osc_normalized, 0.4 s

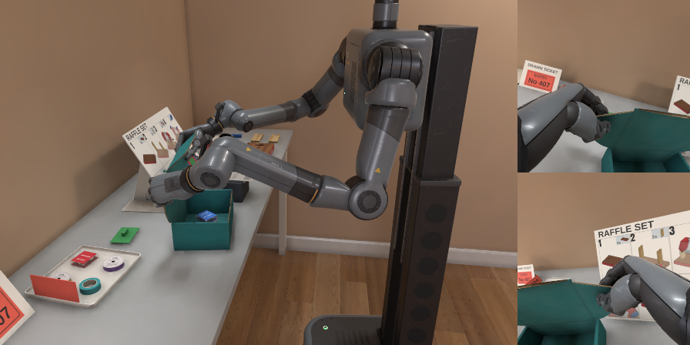R 629 -81 187, 17 75 -64, 97 -23 -1, 0, tips 17 40 122, 24 54 123, 6 57 124, -13 41 57. L 613 222 193, 24 -73 -65, -95 -31 0, 0, tips 17 -41 122, 24 -55 123, 6 -58 124, -13 -40 61. Base. Camera 327 1170 622, 5 -93 -36, -100 -5 -2

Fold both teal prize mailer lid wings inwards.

[-0.107, 0.029, 0.000, -0.004, -0.002, -0.254, 1.00, 0.006, 0.005, 0.001, -0.001, -0.008, 0.000, 0.000, -0.008, -0.001, -0.001, 0.012, -0.007, -0.107, -0.032, 0.000, -0.004, -0.003, 0.259, 1.00, 0.000, 0.000, 0.000, 0.000, 0.000, 0.000, 0.000, 0.000, 0.000, 0.000, -0.006, -0.015, 0.000, 0.000, 0.000]
